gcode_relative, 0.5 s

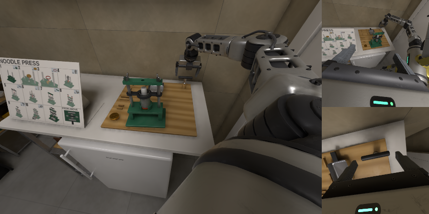R 494 -620 121, 23 -25 -94, -75 -66 -1, 110. L 356 215 558, 26 -83 -49, -96 -29 0, 110. Base. Head -42 43. Camera 101 -55 466, 54 -49 -68, -67 -74 0

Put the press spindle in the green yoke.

T1 G91 G1 X6.6 Y-6.6 Z-25.4
